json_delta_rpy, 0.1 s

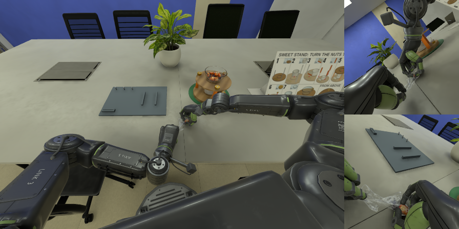R 426 -190 -1, -12 26 -96, 92 39 -1, 4, tips 24 33 107, 19 59 108, 7 45 63, -10 43 56, -22 42 51. L 362 -113 25, 50 -28 -82, -72 38 -58, 0, tips 12 -46 123, 17 -58 127, 6 -45 63, -11 -43 56, -22 -42 51. Base. Head -16 50. Camera 95 -22 506, 61 -17 -77, -27 -96 0

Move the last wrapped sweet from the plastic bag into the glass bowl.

{"right": {"position": {"x": 1.3, "y": -1.7, "z": 0.1}, "rotation": {"roll": 0.0, "pitch": 0.0, "yaw": -0.3}, "grip": 0.00, "thumb": {"thumb_x": -0.3, "thumb_y": -1.4, "thumb_z": 0.8}, "index": {"index_x": -0.5, "index_y": 0.9, "index_z": 0.4}}}
